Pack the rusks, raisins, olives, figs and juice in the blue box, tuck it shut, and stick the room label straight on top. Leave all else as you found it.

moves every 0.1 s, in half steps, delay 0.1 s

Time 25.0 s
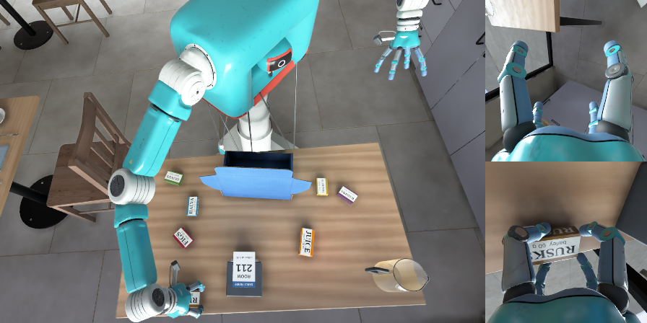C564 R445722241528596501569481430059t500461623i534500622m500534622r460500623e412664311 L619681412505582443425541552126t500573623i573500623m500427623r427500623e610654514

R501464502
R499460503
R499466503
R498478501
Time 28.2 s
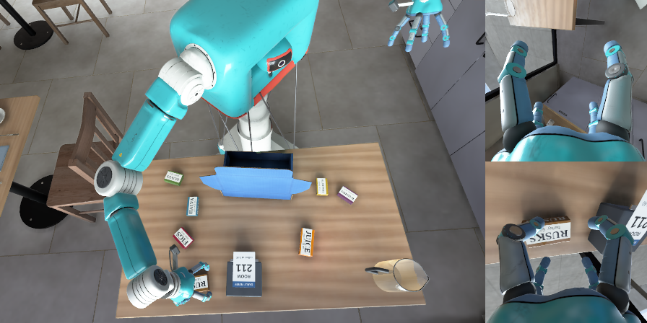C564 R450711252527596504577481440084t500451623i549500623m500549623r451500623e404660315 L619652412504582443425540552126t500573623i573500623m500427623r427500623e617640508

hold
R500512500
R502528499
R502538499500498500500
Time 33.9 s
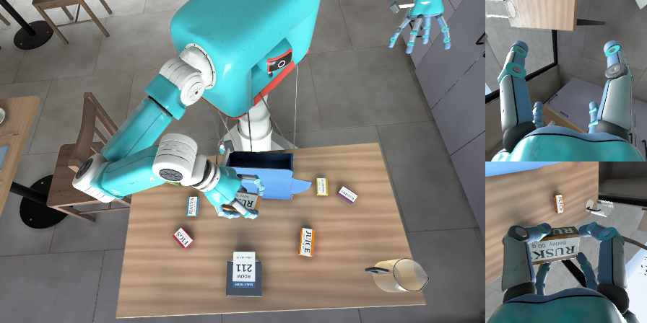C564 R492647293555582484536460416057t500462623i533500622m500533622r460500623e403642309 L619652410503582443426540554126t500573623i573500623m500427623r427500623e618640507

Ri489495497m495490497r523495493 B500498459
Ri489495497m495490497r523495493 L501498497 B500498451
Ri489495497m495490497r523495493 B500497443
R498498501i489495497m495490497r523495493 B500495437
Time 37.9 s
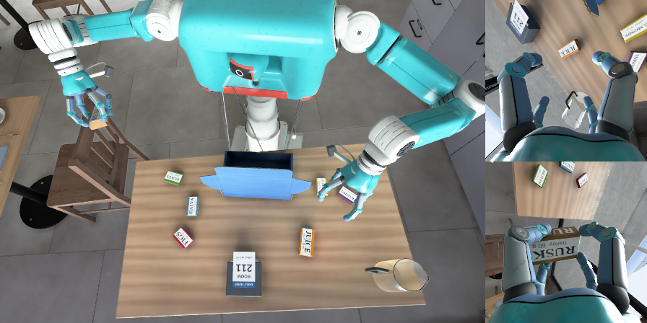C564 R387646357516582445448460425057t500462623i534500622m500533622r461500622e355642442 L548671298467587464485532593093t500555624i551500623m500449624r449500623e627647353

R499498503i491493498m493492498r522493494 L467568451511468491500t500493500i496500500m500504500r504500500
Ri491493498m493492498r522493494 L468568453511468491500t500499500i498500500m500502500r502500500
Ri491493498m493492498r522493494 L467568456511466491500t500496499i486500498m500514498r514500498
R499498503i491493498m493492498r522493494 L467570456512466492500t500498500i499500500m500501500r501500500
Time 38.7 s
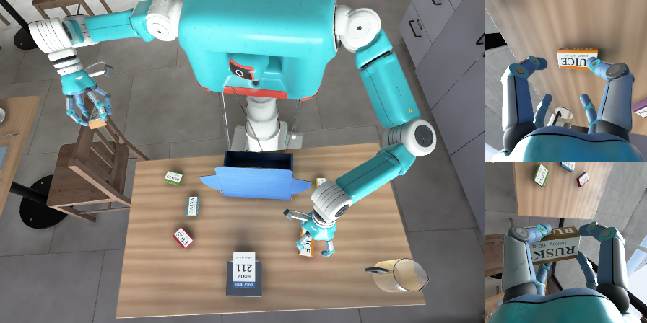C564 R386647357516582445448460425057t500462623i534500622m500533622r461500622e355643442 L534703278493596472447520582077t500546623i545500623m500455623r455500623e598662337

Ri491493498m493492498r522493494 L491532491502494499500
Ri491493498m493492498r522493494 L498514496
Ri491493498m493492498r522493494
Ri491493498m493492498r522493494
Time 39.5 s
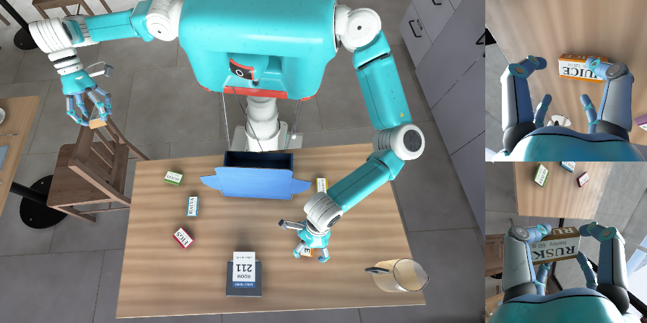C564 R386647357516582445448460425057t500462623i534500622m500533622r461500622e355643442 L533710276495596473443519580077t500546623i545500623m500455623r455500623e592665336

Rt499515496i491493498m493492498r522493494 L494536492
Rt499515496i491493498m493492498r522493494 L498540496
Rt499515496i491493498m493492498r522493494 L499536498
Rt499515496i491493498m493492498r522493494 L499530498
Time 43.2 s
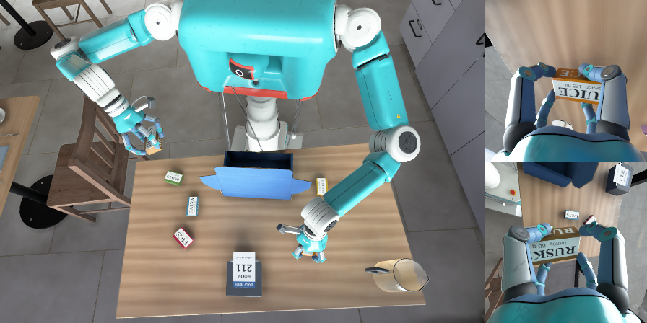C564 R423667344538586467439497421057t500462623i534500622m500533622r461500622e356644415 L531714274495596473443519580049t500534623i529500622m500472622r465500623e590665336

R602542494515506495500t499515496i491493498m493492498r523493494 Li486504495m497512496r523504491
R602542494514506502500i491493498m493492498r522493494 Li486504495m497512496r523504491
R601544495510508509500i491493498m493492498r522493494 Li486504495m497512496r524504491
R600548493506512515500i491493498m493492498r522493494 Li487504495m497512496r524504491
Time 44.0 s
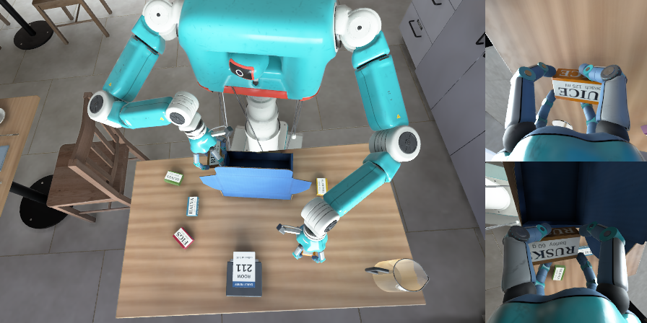C564 R466690340520595476428497431057t500462623i534500622m500533622r461500622e386660374 L531714274495596473443519580049t500534622i529500622m500471622r465500622e590665336

R570580486497514528500i491493498m493492498r522493494 Li487504496m497511496r524504491
R559588485497512523500i491493498m493492498r523493494 Li487504496m496511497r524504491
R543588488498508514500i491493498m493492498r523493494 Li487504496m496511497r524504491
R527582492i491493498m493492498r522493494 Li487505496m496511497r524504491
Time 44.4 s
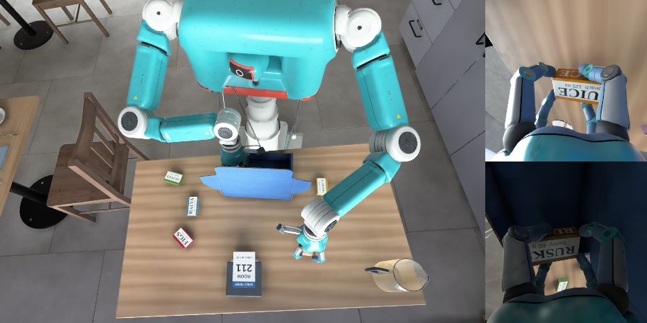C564 R480709336499596473424481438057t500462623i534500622m500533622r461500622e408666364 L531714274495596473443519580049t500534622i529500622m500471622r465500622e590665336

R512566497t499514496i491493498m493492498r522493494 Li487505496m496511497r525504491
R504546498t500510498i494497499m497494499r516497497 Li487505496m496511497r524504491
R503522501t500503500i498499500m499498500r505499500 Lt500484494i487505496m496511496r524504491
Rt500499500i501500500m500501500r499500500 Li488505496m496511496r524505491
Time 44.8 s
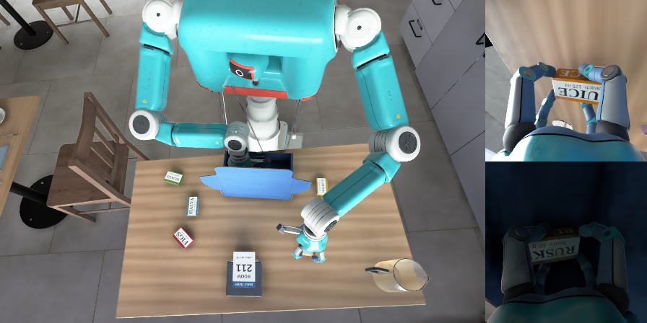C564 R483722335497596472423480439058t500462623i534500622m500534622r460500622e413672366 L531714274495596473443519580049t500534622i529500622m500471622r465500622e590665336

Rt500498500i502500500m500502500r498500500 Li488505496m496511496r524505491
Rt500497500i503500500m500503500r497500500 Li488505496m496511497r524505491
Rt500496500i505500500m500505500r496500500 Li488505496m496511497r524505491
Rt500495500i507500500m500508500r495500500 Li488505496m496510497r524505491
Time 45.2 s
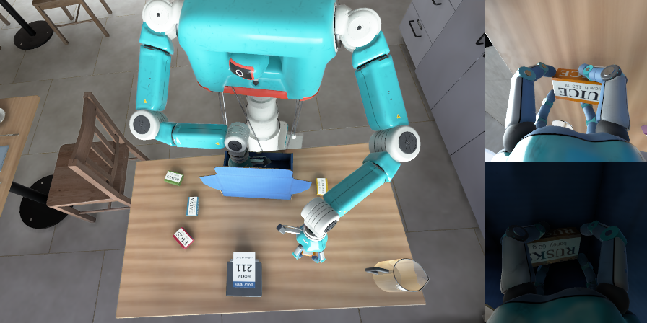C564 R483722335498596472423481439064t500459623i537500622m500536622r457500622e413673367 L531714274495596473443519580049t500533622i529500622m500471622r465500622e590665336

Ri507500501m500507501 L501496502i488505496m496511496r523505491
Rt500499500r496500501 Li488505497m496511497r523505492
Rr496500501 Li488505497m496510497r523505492
Rm500501500 Li488505496m495510497r524505491
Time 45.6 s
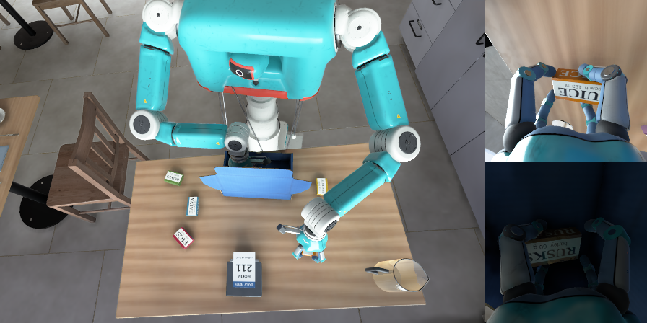C564 R483722335498596472423481439075t500455623i544500623m500544623r454500623e413673367 L531714274495596473443519580049t500533622i529500622m500471622r465500622e590665336

Rm500501500r496500501 Li488505496m495510497r524505491
Li488505496m495510497r523505491
Li488505497m495510497r523505492
Li489505496m495510496r523505491
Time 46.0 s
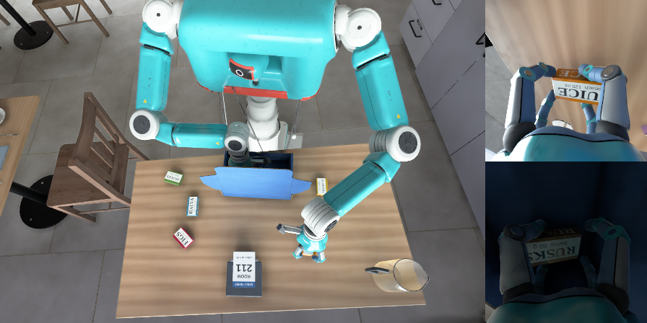C564 R483722335498596472423481439075t500455623i544500623m500544623r454500623e413673367 L531714274495596473443519580049t500533622i529500622m500471622r465500622e590665336

Rr496500500 Li489505496m495510497r524505491
Li489506496m495510497r524505491
R498492501e498492495 Li489506496m495510497r523505491
R495464504e495482489 Li489506497m495510497r523505492
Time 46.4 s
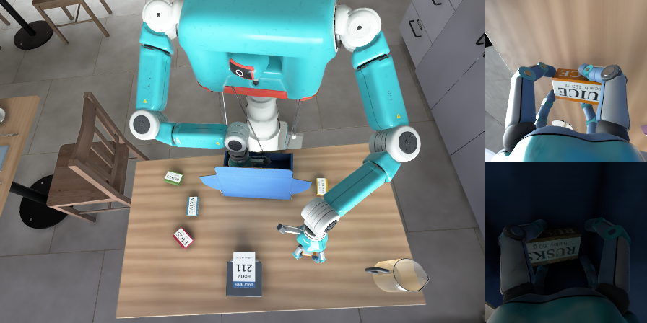C564 R483722335498596473423481439075t500455623i544500623m500544623r453500623e413673367 L531714274495596473443519580049t500533622i529500622m500471622r465500622e590665336

R493432510t500498500i502500500m500502500r499500500e489474485 Li489506497m495510497r523505491
R483408516501496497500r503500500e476466486 Li489506497m495510497r524505491
R472396521502490495500e461460491 Li489506497m495510497r524505491
R461394522500484491500e439440492 Lt500485495i489506497m495509497r523505491
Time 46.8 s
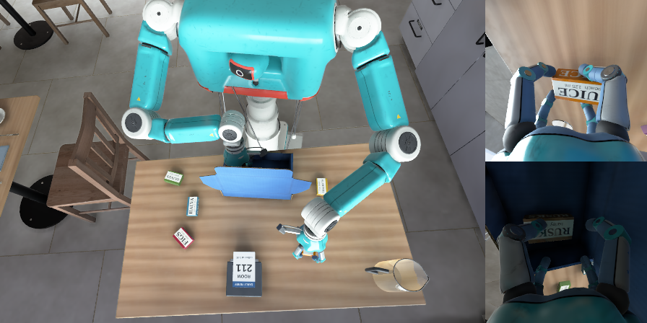C564 R480707338500596473424482437078t500454623i546500623m500546623r452500623e410667364 L532714274495596473443519580049t500533622i529500622m500471622r465500622e590666336

R452398521501480487500e425430498 Li489506497m495509497r523506491
R441404515500476485500e413440517 Li489506497m494509497r523506491
R432412504498476486500e410452533 Li489506497m494509498r523506492
R420424487498474486500 Li489506497m494509498r523506492
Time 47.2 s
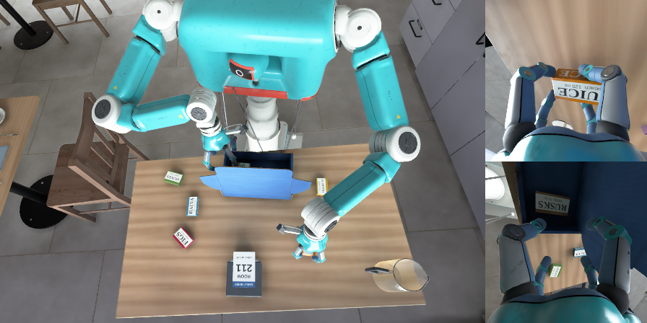C564 R469685341514596474434489426079t500454623i546500623m500546623r453500623e395654365 L531714274495596473443519580049t500533622i529500622m500471622r465500622e590665336

R415442470496474486500 Li489506497m494509498r523506492
R414470449492474488500e428496565 Li489506497m494510497r523506492
R419494431489474490500e451512557 Li489506497m494510497r523506492
R429516420486474493500 Li490506497m494509497r523506492
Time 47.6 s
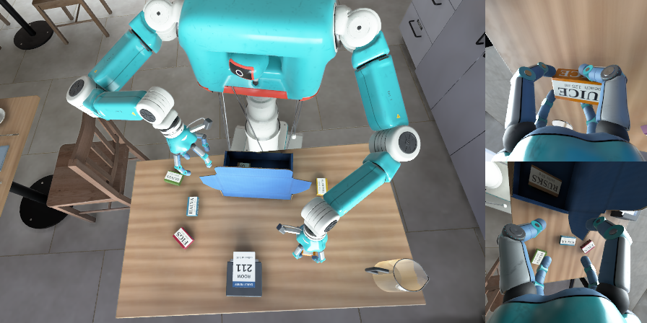C564 R451676333528592474449492415079t500454623i546500623m500546623r453500623e376648377 L531714274495596473443519580049t500533622i529500622m500471622r465500622e590665336

R440532413483474497500 Li490506497m494509497r523506491
R452546412481476497500 Li490506497m494509497r523506491
R461554412480476500500 Li490506497m494509497r523506491
R469560415477476503500 Li490506497m494509497r523506491
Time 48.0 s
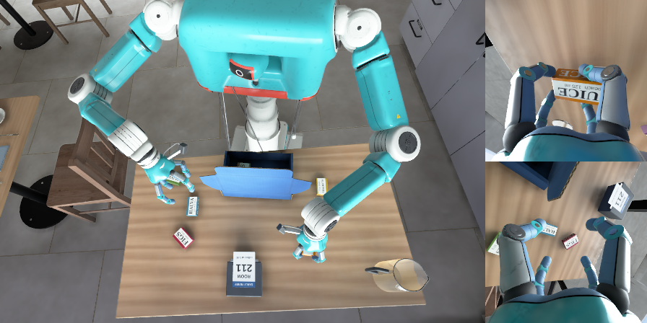C564 R439684313537588469465483408079t500454623i546500623m500546623r453500623e372653384 L531714274495596473443519580049t500533622i529500622m500471622r465500622e590665336

R478564416477476503500 Li490506497m494509498r523506492
R485568417478478505500 Li490506497m494509498r523506492
R489568422479480507500 Li490507497m494509498r523506492
R494564433482482508500 Li490507497m494509497r523506492
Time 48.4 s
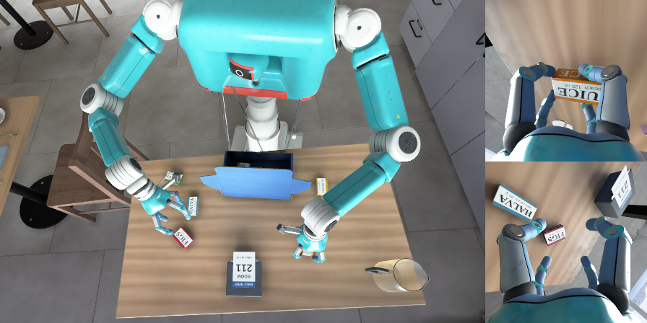C564 R434699295540584463482468407079t500454623i546500623m500546623r453500623e378659380 L531714274495596473443519580049t500533622i529500622m500471622r465500622e590665336

R498556446485486506500 Li490507497m494509497r523506492
R502544464 Li490507497m493509497r523506492
R503528481496498502500 Li490507497m493509497r523506491
R503512492 Li490507497m493508497r523506491
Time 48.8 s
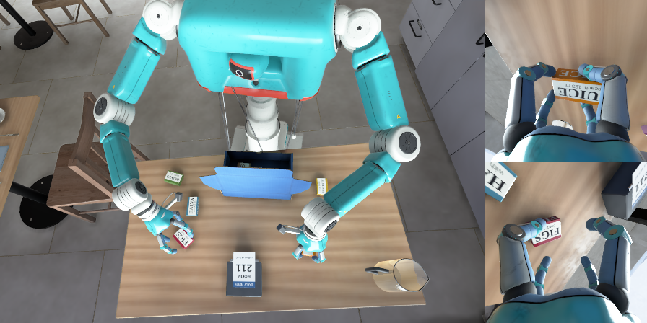C564 R433711284541582460491460409079t500454623i546500623m500546623r453500623e387664375 L531714274495596473443519580049t500533622i529500622m500471622r465500622e590665336

Li490507497m493508497r523506491
Li491507497m493508498r523506492
Li491507497m493508498r523506492
Li491507497m493508498r523506492
Li491507498m493508498r523506492
R503510501 Li491507498m493508498r523506492
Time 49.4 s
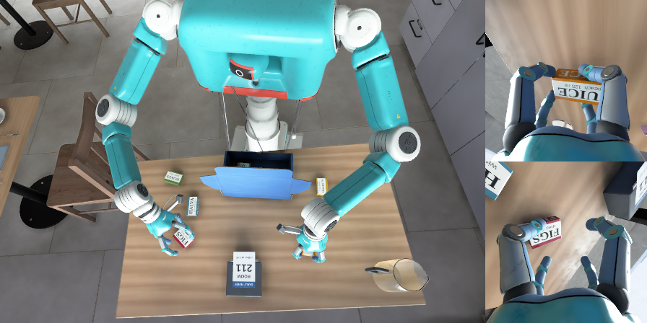C564 R434712283540582459491459409079t500454623i546500623m500546623r453500623e388664374 L531714274495596473443519580049t500533622i530500622m500471622r465500622e590665336

R506528499 Li491507498m493508498r523506492
R510540498 Li491507497m493508498r523506492
R512540497 Li491507497m493508498r523506492
R508528499 Li491507497m493508498r523506492
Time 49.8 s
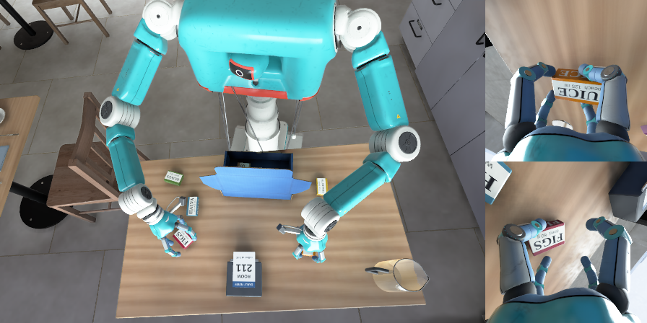C564 R435717283540582459491460409079t500454623i546500623m500546623r453500623e391667374 L531714274495596473443519580049t500533622i530500622m500471622r465500622e590665336

Li491507498m493508498r523506492
R501504502 Li491507498m493508498r523506492
Rt500501501i499500500m500499500r501500500 Li491507498m493508498r523506492
Rt500509501i491500500m500491500r509500500 Li491507497m493508498r523506492
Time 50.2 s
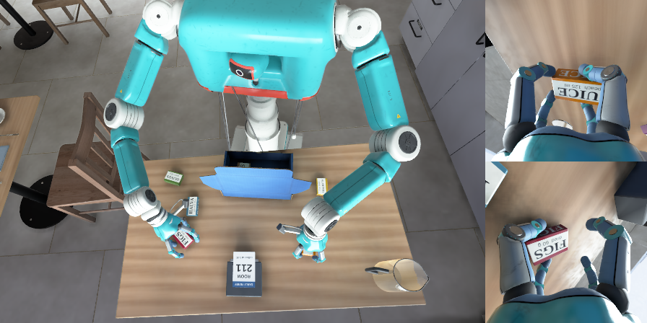C564 R436720282540582459491459409079t500454623i546500623m500546623r454500623e393668373 L531714274495596473443519580049t500533622i530500622m500471622r465500622e590665336

Rt500512500i488500500m500488500r512500500 Li491507497m493508498r523506492
Rt500512500i488500500m500488500r512500500 Li491507497m493508498r523506492
Rt500508500i492500500m500492500r508500500 Li491507497m493508498r523506492
Rt500504499i496500499m500496499r506500499 Li491507497m493508498r523506492
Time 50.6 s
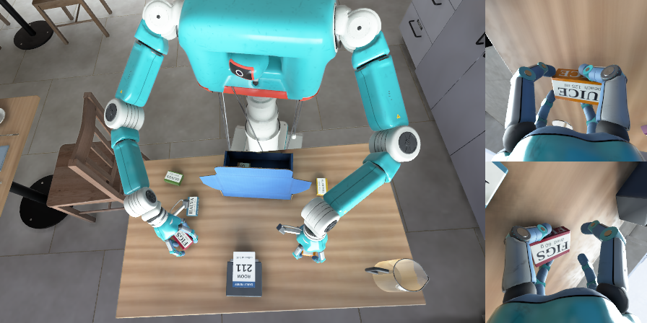C564 R436721282540582460491460409059t500463623i536500623m500536623r462500623e393668373 L531714274495596473443519580049t500533622i530500622m500471622r465500622e590666336

Rt500508497i491500497m500492497r513500496 Li491507498m493508498r523506492
Rt500511496i488500495m500488495r518500494 Li491507498m493508498r523506492
Rm500490497r517500495 Li491507498m493508498r523506492
Ri495500499m500495499 Li491507497m493508498r523506492
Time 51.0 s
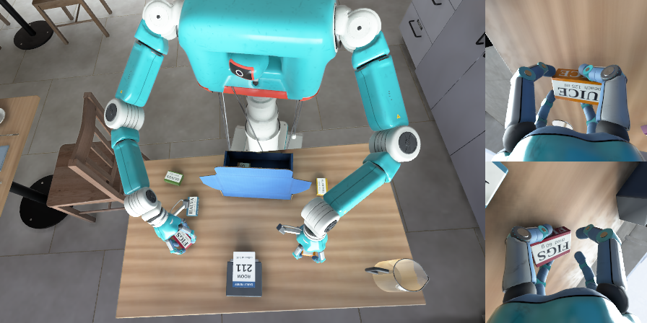C564 R436721282540582459491460409049t500464623i526500621m500527621r464500623e393668373 L531714274495596473443519580049t500533622i530500622m500471622r465500622e590665336

Ri499500500r515500496 Li491507497m493508498r523506492
R501484502 Li491507497m493508498r523506492
R501468502 Li491507497m493508498r523507492
R498458501 Li491507497m493508498r523507492
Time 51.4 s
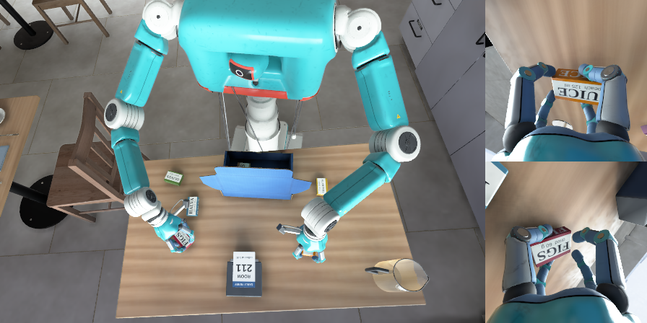C564 R436721282540582459491460409044t500465623i522500619m500522620r464500623e393668373 L531714274495596473443519580049t500533622i530500622m500471622r465500622e590665336

R498460501 Li491507497m493508498r523507492
R501472502 Li491507498m493508498r523507492
R501486502 Li491507498m493508498r523507492
Li491507498m493508498r523507492
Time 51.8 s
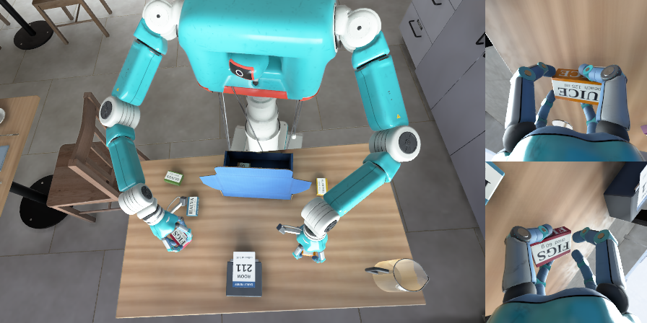C564 R436714282540582459491459409044t500465623i522500619m500522620r464500623e391666373 L531714274495596473443519580049t500533622i530500622m500471622r465500622e590665336

Li491507497m493508498r523507492
Li491507497m493508498r523507492
R499486513500502500500e484492507 L506482508496500502500i491507497m493508498r523507492
R497468528500508500500 L515462520492504501500i491507497m493508498r523507492
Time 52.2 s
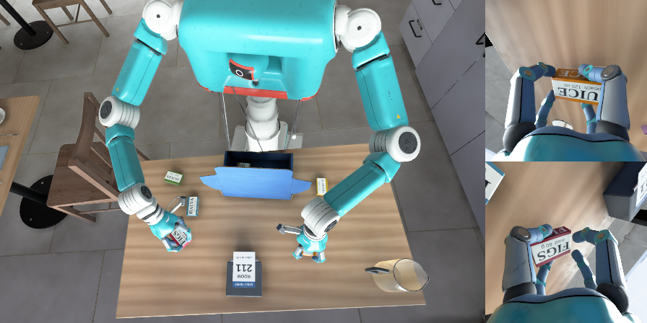C564 R436713282540582459491459409044t500465623i522500619m500522620r464500623e391665373 L531714274495596473443519580049t500533622i530500622m500471622r465500622e590665336

R493448549500518500500 L527440536486512504500i491507497m493508497r523507492
R492438567500528500500 L538422551479518507500i491507497m493508497r523507492
R492436576498534501500 L545416557475522509500i491507498m493508498r523507492
R490438577500536500500 L545416557474522510500i491507497m493508498r523507492
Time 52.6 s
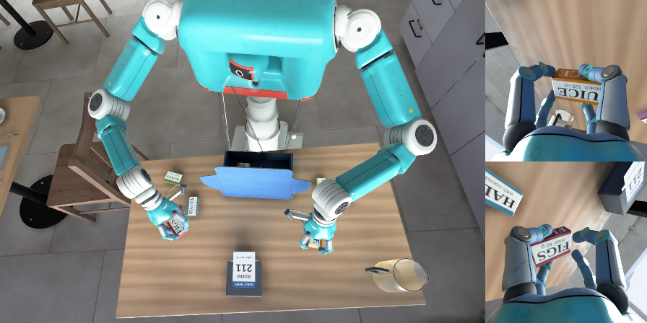C564 R434704292535582454479459411044t500465623i522500619m500522620r464500623e381663380 L537702280489593464449526582049t500533622i530500622m500471622r465500622e603663340

R490438572499538498500 L539422553475520509500i491507497m493508498r523507492
R490438572499536498500 L535430548481518506500i491507497m493508498r523507492
R491440569502532499500 L527446536488512503500i491507498m493508498r523507492
R492446565502528499500 L519462524495504502500i491507498m493508498r523507492
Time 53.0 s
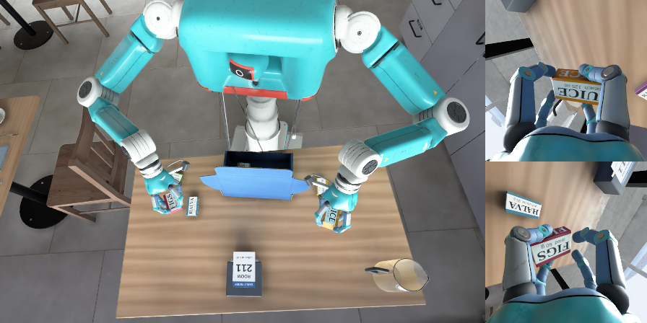C564 R432691307521581446456458420044t500465623i522500619m500522620r464500623e372660389 L546686291477584450459539583049t500533622i530500622m500471622r465500622e621657351

R494458551502518499500 L512478512498502501500i491507498m493508498r523507492
R496470535502508499500 Li491507497m493508498r523507492
R498482521 Li491508497m493508498r523507492
Li491508497m493508498r523507492
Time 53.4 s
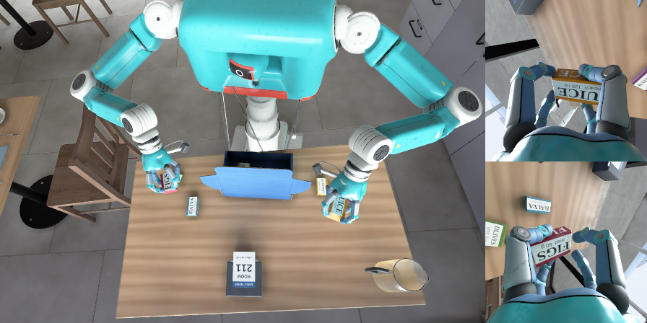C564 R430682318513582444445459427044t500465623i522500619m500522620r464500623e368657392 L549681294475582448461541583049t500533622i530500622m500471622r465500622e625654354

Li491508497m493508498r523507492
Li491508497m493508498r523507492
R503496501 Li491508497m493508498r523507492
Li491508498m493508498r523507492 B496499502
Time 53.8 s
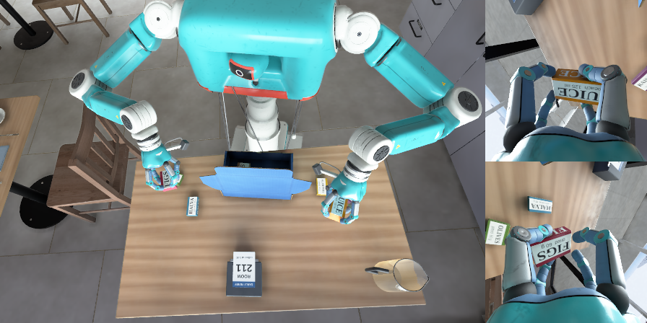C564 R430681319513582444445460427044t500465623i522500619m500522620r464500623e368657392 L549681294475582448461540583049t500533622i530500622m500471622r465500622e625654354

Li491508498m493508498r523507492 B484499506
Li491508498m493508498r523507492 B469499509
L503492512i491508497m493508498r523507492 B457501507
Li491508497m493508498r523507492 B449501510
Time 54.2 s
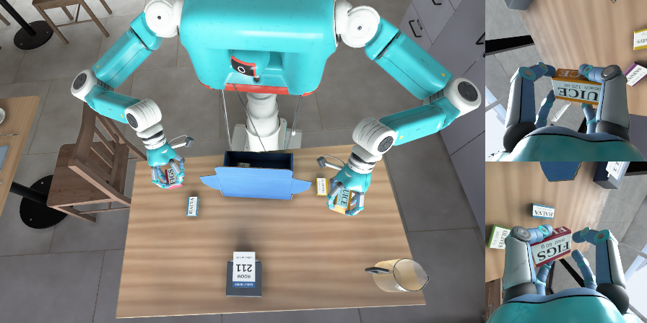C564 R435682323515582445447460425044t500465623i522500619m500522620r464500623e370656395 L554681302477582448458540582049t500533622i530500622m500471622r465500622e628654365

Li491508497m493508498r523507492 B446501517
Li491508497m493508498r523507492 B448502519
Li491508497m493508498r523507492 B455502519
Li491508497m493508498r523507492 B466503519
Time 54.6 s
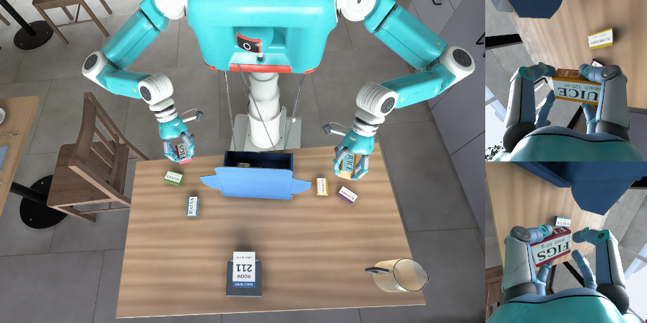C564 R441681344517582445450460424044t500465623i522500619m500522620r464500623e374656413 L561681327479582447456541580049t500533622i530500622m500471622r465500622e633654391

Li491508498m493508498r523507492 B482503514
L499500494i491508498m493508498r523507492
Li491508498m493508498r523507492
Li491508497m493508498r523507492
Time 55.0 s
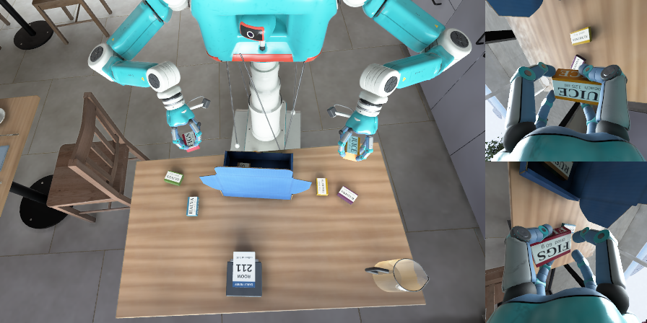C564 R446681351519582446452459422044t500465623i522500619m500522620r464500623e377657418 L566681338480582446453541579049t500533622i530500622m500471622r465500622e637654404

Li491508497m493508498r523507492
Li491508497m493508498r523507492
Li491508497m493508498r523507492
Li491508497m493508498r523507492
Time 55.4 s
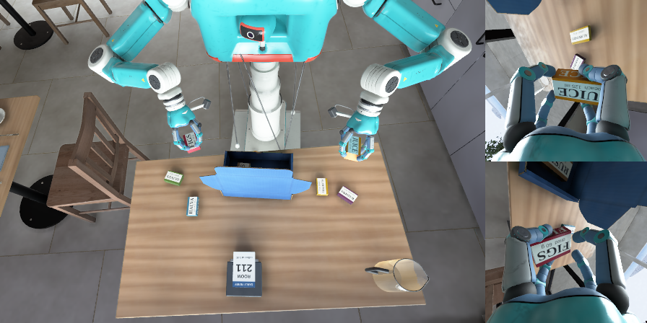C564 R446681351519582446452460422044t500465623i522500619m500522620r464500623e377656417 L567681338481582446453541578049t500533622i530500622m500471622r465500622e637654405

Li491508497m493508498r523507492
Li491508497m493508498r523507492
Li491508498m493508498r523507492 B500500500
L485502496i491508498m493508498r523507492
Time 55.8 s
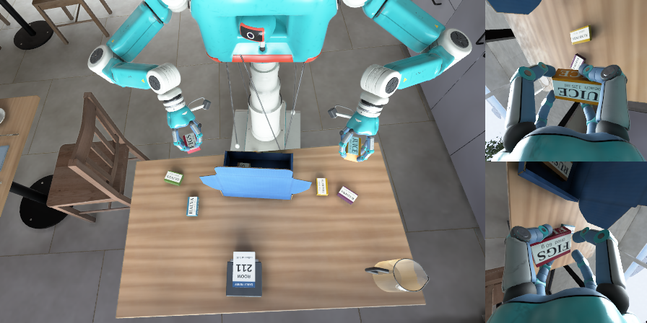C564 R446681351519582446452460422044t500465623i522500619m500522620r464500623e377657417 L567681338481582446453540578049t500533622i530500622m500471622r465500622e637654405

L465508489503498501500i491508498m493508498r523507492
L437518486510494502500i491508497m493508498r523507492
L413522486512488503500i491508497m493508498r523507492
L399526490516486502500i491508497m493508498r523507492
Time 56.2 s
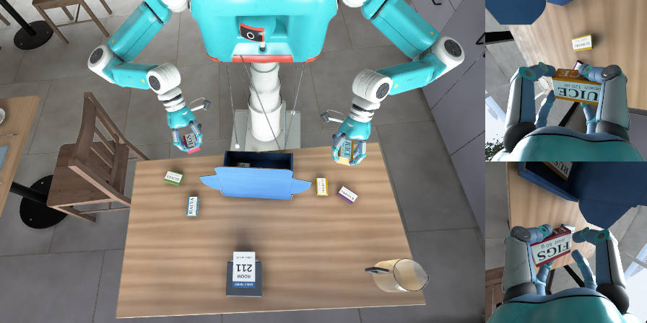C564 R446681351519582446452460422044t500465623i522500619m500522620r464500623e377656417 L559683336481584449451537579049t500533622i530500622m500471622r465500622e630658399

L395526494518486501500i491508497m493508498r523507492
L394528497518486501500i491508497m493508498r523507492
L395530501518486496500i491508497m493508498r523507492
L397536500517488495500i491508497m493508498r523507492e392506458
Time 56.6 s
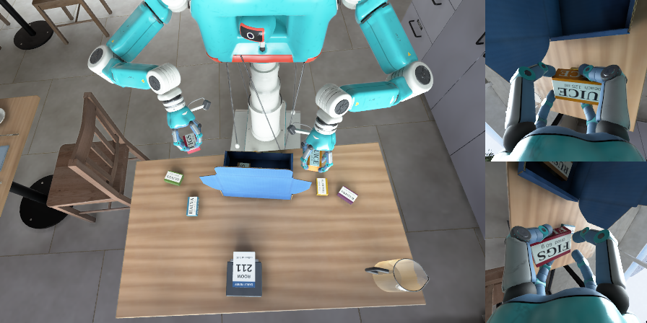C564 R446681351519582446452460422044t500465623i522500619m500522620r464500623e377656417 L536690334485590458442526577049t500533622i530500622m500471622r465500622e608664385

L401542498516490493500i491508498m493508498r523507492
L412554493514490492500i491508498m493508498r523507492
L424568488511490491500i491508498m493508498r523507492
Rr515499496 L448576486508494492500i491508497m493508498r523507492
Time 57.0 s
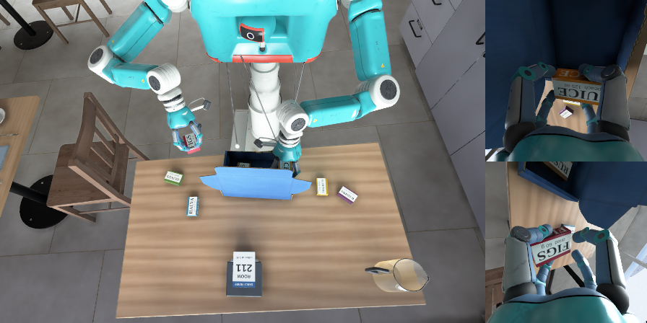C564 R446681351519582446452460422044t500465623i522500619m500522620r464500623e377657417 L515701334494595469437520575049t500533622i530500622m500471622r465500622e584666379

Rr515499496 L474576485i491508497m493508498r523507492
Rr515499496 L493566490i491508497m493508498r523507492
Rr515499496 L500550496i491505497m495508497r522505492
Rr515499496 L500530500t500493498i496503499m497504499r511503497
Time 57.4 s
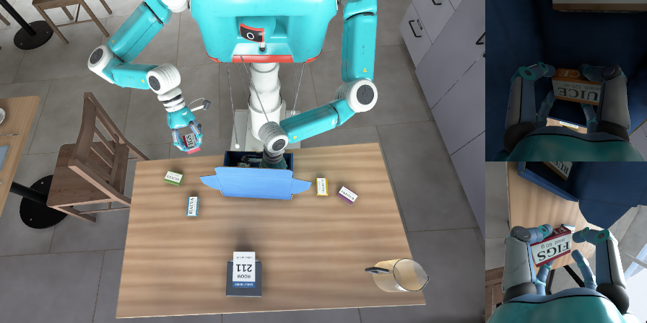C564 R446681351519582446452460422044t500465623i522500619m500522620r464500623e377657417 L508717331498596473436520574049t500533622i530500622m500471622r465500622e573670380

Rr515499496 Lt500501500i500500501m500499500r500500501
Rr515499496 Lt500502500i502500500m500498500r499500500
Rr515499496 Lt500503500i503500500m500497500r498500500
Rr515499496 Lt500504500i504500500m500496500r497500500
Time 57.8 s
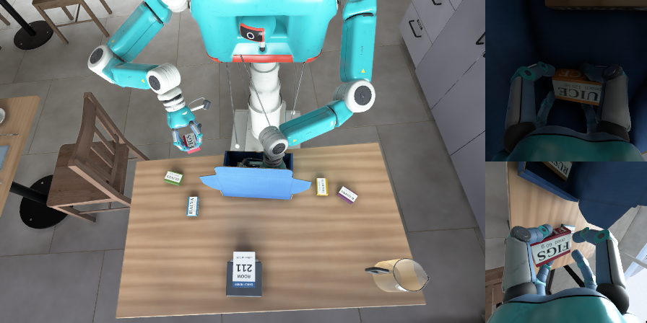C564 R446681351519582446452460422044t500465623i522500619m500522620r464500623e377657417 L508721331498596472436520574052t500535622i531500623m500469622r463500623e573671381

Rr515498496 Lt500506500i508500500m500492500r495500500
Rr515498496 Lt500507502m500493501r494500501
Rr515498496 Lt500507502i506500501m500494501r494500501
Rr515498496 Lt500507502r494500501
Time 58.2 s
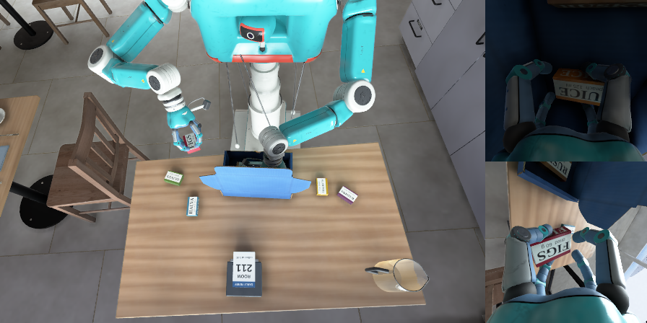C564 R446681351519582446452460422044t500465623i522500619m500522620r464500623e377657417 L508721331498596472436520574062t500538622i537500622m500463622r460500622e573671381

Rr515498496 Lt500507501
Rr515498496 Lt500508501r495500500
Rr515498496
Rr515498496 Lt500508501
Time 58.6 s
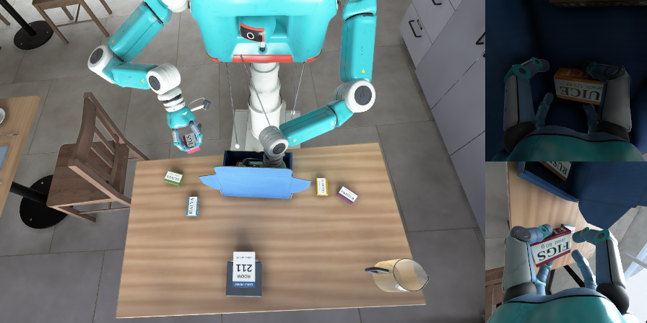C564 R446681351519582446452460422044t500465623i522500619m500522620r464500623e377657417 L508721330497596472436520574066t500540623i540500623m500460623r457500623e573671381

Rr515498496 Lr497500501
Rr515498496 Lt500508501r498500501
Rr515498496 Lr499500501
Rr515498496 Lt500508500
